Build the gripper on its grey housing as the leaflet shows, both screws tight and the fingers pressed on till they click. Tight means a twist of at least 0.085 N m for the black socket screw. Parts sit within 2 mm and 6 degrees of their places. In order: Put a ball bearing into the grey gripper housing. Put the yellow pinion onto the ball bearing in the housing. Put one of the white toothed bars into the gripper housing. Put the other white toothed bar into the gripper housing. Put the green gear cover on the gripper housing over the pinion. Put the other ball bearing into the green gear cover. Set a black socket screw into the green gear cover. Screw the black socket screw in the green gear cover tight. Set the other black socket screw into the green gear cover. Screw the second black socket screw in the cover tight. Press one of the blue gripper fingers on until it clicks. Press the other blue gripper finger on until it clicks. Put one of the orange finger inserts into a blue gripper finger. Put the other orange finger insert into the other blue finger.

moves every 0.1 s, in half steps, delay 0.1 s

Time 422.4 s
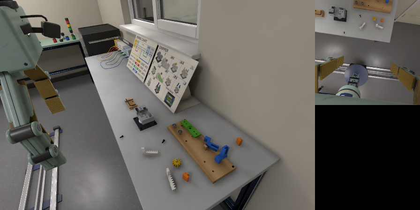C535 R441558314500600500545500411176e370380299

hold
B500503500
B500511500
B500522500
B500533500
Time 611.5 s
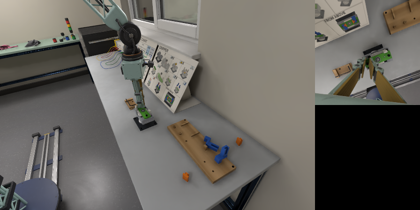C535 R471613420500600500506500400014e397440395

R498504508502418500500
R498504508502416500500
R496504507500416500500
R496504507500418500500
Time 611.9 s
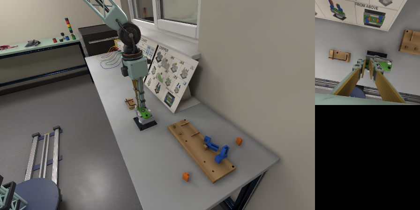C535 R470613421500600500562500422014e397440396

R494504507500418500500
R493504505502422500486
R495504503502450500500
hold
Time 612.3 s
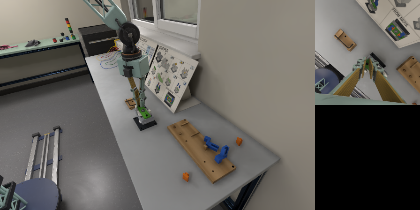C535 R469613422500600501593500463008e396439396

hold
R500502500500506500500
R502502500500530500500
R504502499500556500500
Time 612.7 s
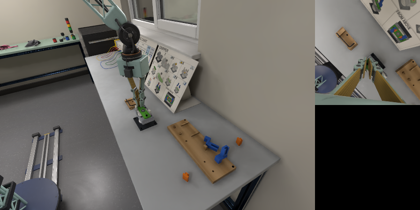C535 R469613422500600500590501456008e396440396

R505502497500570500500
R505504495500574500500
R503504495500574500500
R503504495500572500500
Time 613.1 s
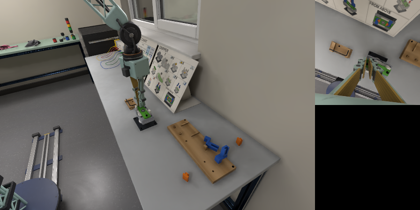C535 R470613421499600501557501418008e397440396

R503504495498572500500
R501504494498572500500
R501504494500572500500
R501504494500568500500
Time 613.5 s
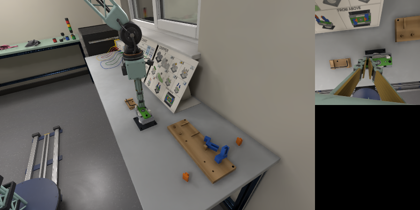C535 R471613420499600500509501400008e397440395

R501504496500544500500
hold
hold
R500504500500504500500
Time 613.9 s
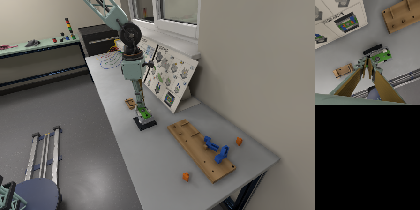C535 R471613419499600500491500400008e397440395

hold
hold
R500500500500500500500
hold
hold
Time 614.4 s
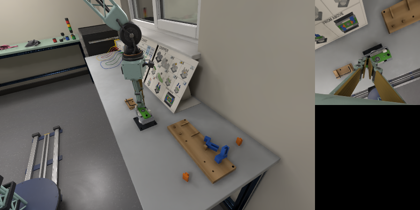C535 R471613419499600500492500400007e397440395

hold
R500500500500500500500
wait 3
R500500500500500500510
R500500500500500500506
hold
hold
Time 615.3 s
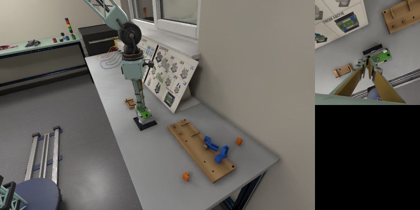C535 R471613419499600500492500400010e397440395

hold
R500502502500486500500
R501504504500456500500
R501504506500434500500
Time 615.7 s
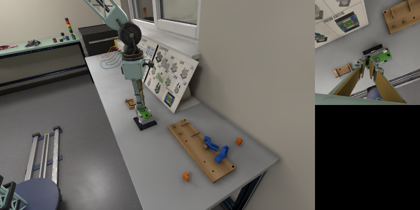C535 R471613420499600500500500400014e397440395

R499504506502426500486
R499504506502444500500
R499504504500474500500
hold
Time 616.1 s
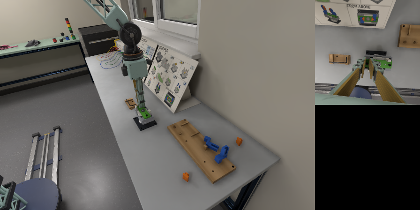C535 R470613421499600500543501410009e397440396

hold
R502502498502520498500
R503502497500550498500
R501502494500570500500
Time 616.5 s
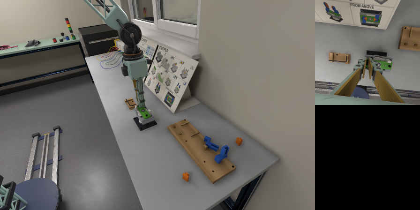C535 R471613421500600501535501406008e397440395

R501504494498576502500
R499504494500556500500
R500504498500526500500
R500504498500508500500
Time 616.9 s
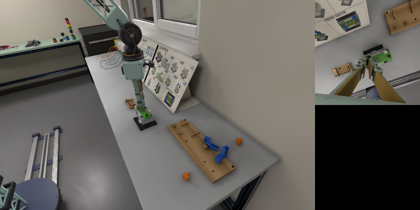C535 R471613419500600501492501400008e397440394

R500504500
R500500500500500500500
hold
hold
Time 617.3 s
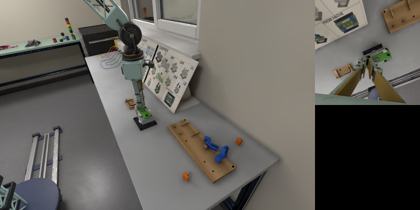C535 R471613419499600501491501400007e397440394

hold
hold
R500500500500500500510
R500500500500500500506
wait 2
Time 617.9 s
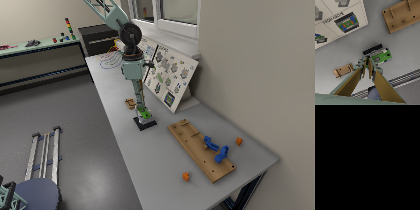C535 R471613419499600501491501400014e397440394

R500500500500502500500
R500496500
R500488500498502500500
R500476500
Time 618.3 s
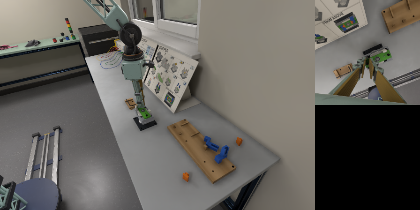C535 R471613419499600501490501400014e397439394

R500466500
R500458500
R498460500500500500500
R500470500
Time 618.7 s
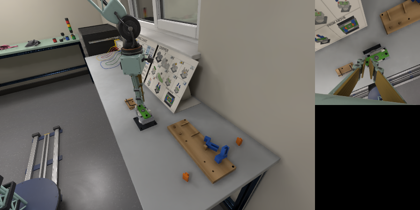C535 R471605419500600500490500401014e393434394

R500482500
R500494500
hold
R500500500
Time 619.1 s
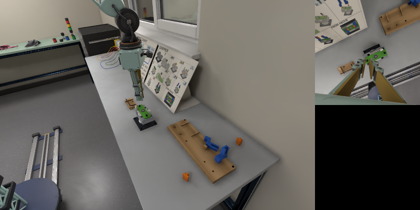C535 R471601419500600500490500401014e392433393

hold
hold
R498500502
B500499500
R497500503 B501498500
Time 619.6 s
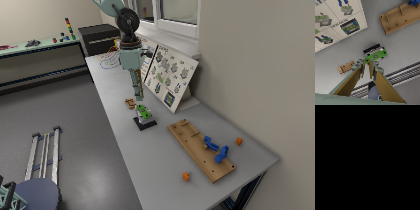C535 R470602420500600500490500401014e392433393

R499500504 B501497500
R498500508 B500496500
R494498507 B499496500
R496500507 B500496500
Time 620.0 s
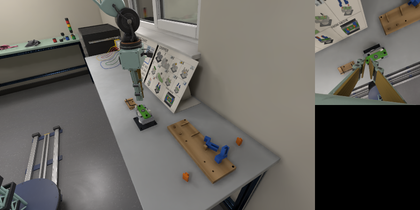C535 R471601419500600500490500401014e393432393

R494502509 B500495500
R495502511 B500494500
R494498511 B500493500
R495500515 B500493500
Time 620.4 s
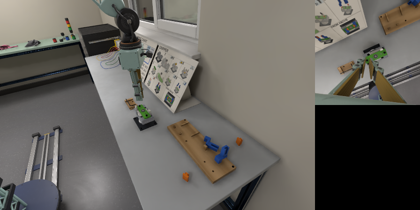C535 R471601419500600500490500401014e393432392

R491500514 B500492500
R493500515 B500492500
R493500515 B500491500
R492500517 B500490500
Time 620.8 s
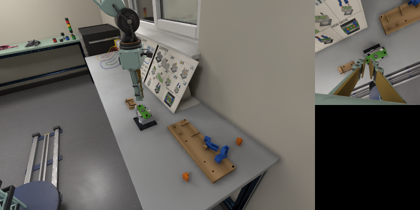C535 R471601420500600500490500401014e394432391

R492500517 B500490500
R490500518 B500489500
R489500520 B500489500
R489500522 B500488500
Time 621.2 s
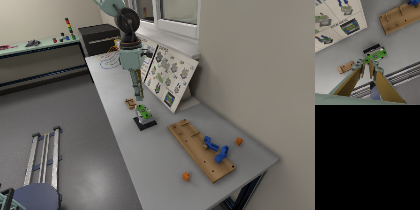C535 R471602419500600500490500401014e395432389

R489500522 B500488500
R489500522 B500487500
R489500522 B500487500
R489498524 B500486500
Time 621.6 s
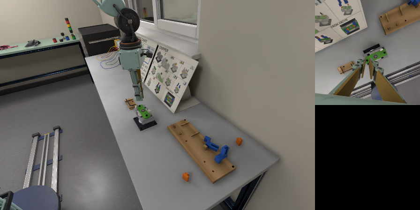C535 R471602419500600500490500401014e396432388

R488500526 B500486500
R488500526 B500485500
R486500526 B500485499
R486500526 B501485499
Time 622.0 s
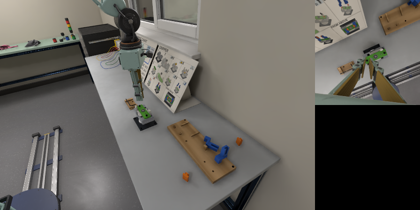C535 R471602419500600500490500401014e397431385

R486500528 B501484500
R485500530500500500500 B500484500
R484498527 B499484500
R485500530 B500483500
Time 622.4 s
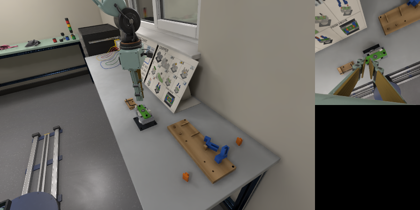C535 R471601419500600500490500401014e398431383

R485502530 B501483500
R487500530 B500483500
R483500529 B500483500
R483500531 B500482500
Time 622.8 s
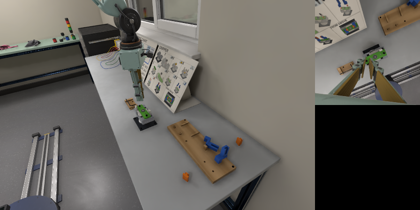C535 R471601419500600500490500401014e400431381

R485502531 B500482500
R483498531 B500482500
R487500532 B500482500
R483500531 B500482500
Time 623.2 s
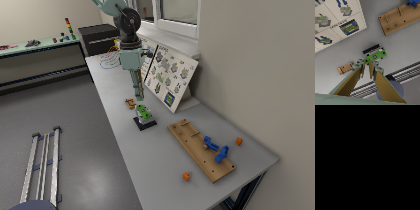C535 R471602419500600500490500401014e401431378

R485500531 B500482500
R485500531 B500482500
R485500531 B500482500
R482500533 B500482500
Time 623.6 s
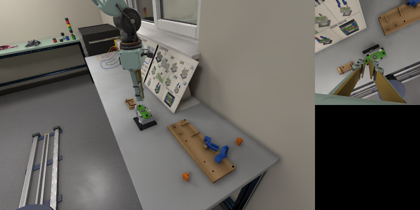C535 R471602418500600500490500401014e402432375

R482500533 B500482500
R483500531 B500482499
R483500529 B500482499
R483500531 B501482500
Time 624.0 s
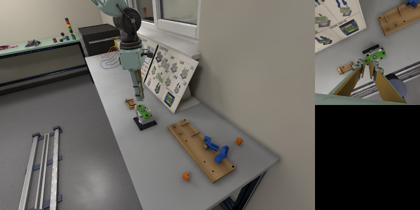C535 R471601418500600500490500401014e403432372

R485500530 B501482500
R485502531 B500482500
R483500529 B499483500
R485500531 B500483500
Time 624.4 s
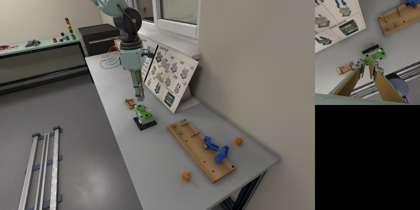C535 R471602418500600500490500401014e404433369

R485500530 B501483500
R488500528 B500483500
R484500527 B500484500
R485500530 B500484500
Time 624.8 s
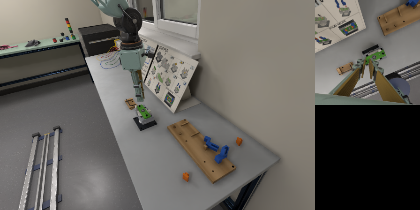C535 R472601418500600500490500401014e406433367

R488502528 B500484500
R486498526 B500485500
R488500526 B500485500
R486502526 B500486500
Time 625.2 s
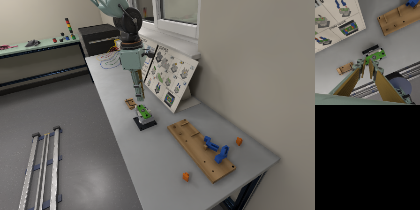C535 R472602418500600500490500401014e407434364

R489500524 B500486500
R489500524 B500486500
R489498522 B500487500
R489500522 B500488500
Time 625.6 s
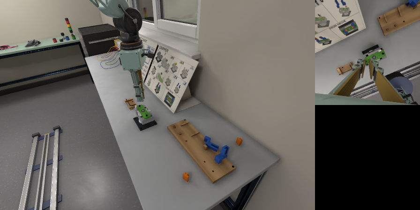C535 R472602417500600500489500401014e408435362

R487500522 B500488500
R489500520 B500488500
R490500518 B501489499
R490500518 B501489499
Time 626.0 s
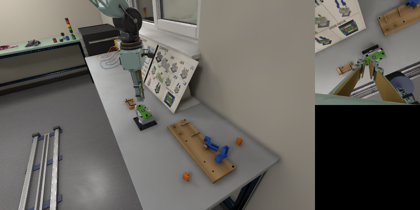C535 R472601417500600500489500401014e408436360

R492502519 B500490500
R490498516 B499490501
R492500517 B500491500
R493500513 B501492500
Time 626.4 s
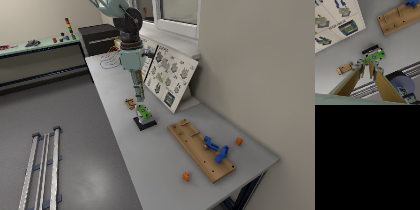C535 R472601417500600500490500401014e409437358

R495502513 B500493500
R494500511 B499493500
R494500511 B500494500
R496500509 B501494500
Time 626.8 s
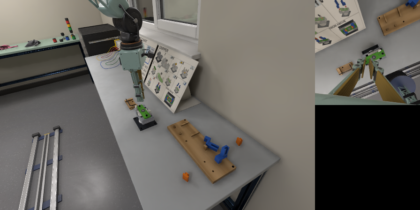C535 R472601417500600500490500401014e409437357

R496502509 B500495500
R496500507 B499496500
R496500507 B500496500
R497500505
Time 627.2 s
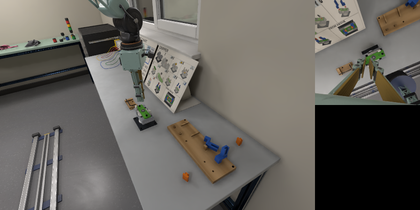C535 R472602417500600500489500401014e410437356

R497500503 B500498500
B500498500
R500500502
hold
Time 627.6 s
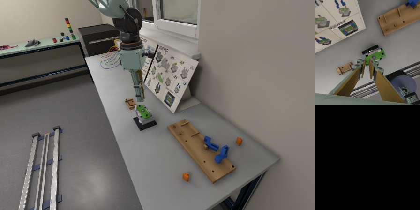C535 R472602417500600500489500401014e410438356

hold
hold
R505496495500494500500
R515494489500486498523
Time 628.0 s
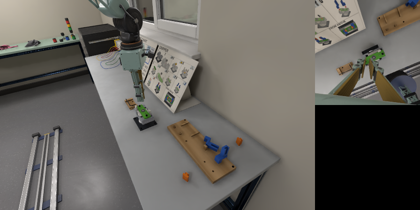C535 R472601417500600500491500400014e410437356

R533496472501468496500
R550502460501450494500
R562506450502440492500
R565508447502436490500
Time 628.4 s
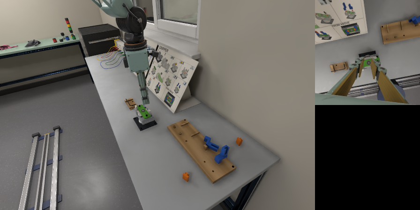C535 R482601409503600501523501403037e414437351

R565508447502436490500
R563508448504438491500
R560508450504442491500
R558506451506444493500
